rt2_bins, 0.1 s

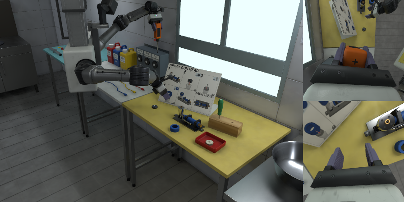R 531 -158 140, 52 11 -85, 23 -97 1, 60. L 542 194 513, 20 -54 -82, -94 -34 0, 42. Base. Camera 227 -1651 884, 12 88 -46, 99 -15 -1

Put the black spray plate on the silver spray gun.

0 119 146 122 129 127 135 93 128 128 128 128 128 128 186 128 128 128
